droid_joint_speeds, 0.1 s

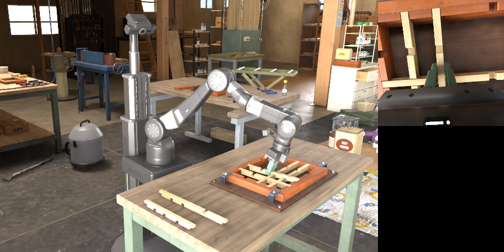R joints -20 57 48 4 92 14, 640 163 45, -31 -4 -95, -11 99 0, 13. Torso joints 401. Base. Camera 1544 -1032 670, -74 61 -28, 63 77 1

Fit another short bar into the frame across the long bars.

[0.00, 0.04, -0.01, 0.00, -0.03, 0.00, 1.00, -0.001, 0.000, 0.000, 0.00]
